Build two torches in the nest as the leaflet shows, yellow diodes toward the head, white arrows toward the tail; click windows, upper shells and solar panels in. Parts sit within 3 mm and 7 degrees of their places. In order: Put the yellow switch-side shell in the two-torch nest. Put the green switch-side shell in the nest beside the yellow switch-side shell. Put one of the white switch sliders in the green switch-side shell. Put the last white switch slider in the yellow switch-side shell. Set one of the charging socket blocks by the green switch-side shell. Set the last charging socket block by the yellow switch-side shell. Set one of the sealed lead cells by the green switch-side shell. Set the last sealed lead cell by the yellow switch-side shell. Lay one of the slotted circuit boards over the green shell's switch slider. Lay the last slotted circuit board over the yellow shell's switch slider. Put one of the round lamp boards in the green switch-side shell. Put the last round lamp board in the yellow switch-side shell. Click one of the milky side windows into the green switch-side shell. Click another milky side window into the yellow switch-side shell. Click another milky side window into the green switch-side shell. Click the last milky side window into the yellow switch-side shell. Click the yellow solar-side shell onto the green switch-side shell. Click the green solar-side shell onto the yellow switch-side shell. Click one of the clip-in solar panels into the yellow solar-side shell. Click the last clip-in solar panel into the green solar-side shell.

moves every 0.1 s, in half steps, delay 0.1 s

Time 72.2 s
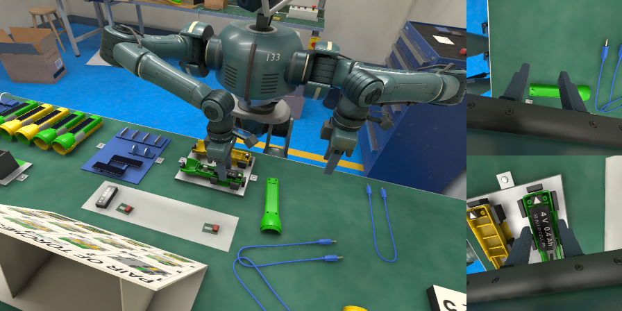C542 R504630377511599499471502404039e435560415 L570612367500600500473500404044e638567396

R475458492502514517500
R434464484503536513500
R402478478504552509500e463480532
R391490475501556504500e452488537
R391498473500558500500e448500536
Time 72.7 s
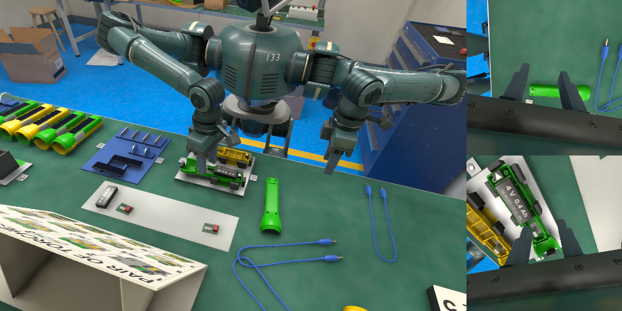C542 R489623373500600500445500416039e433555418 L570612367500600500473500404044e638567396

R389500473500560500500e452504535
R389502474500560500500
R389500474500560502500
R389500474500560502500
R389500474500560500500
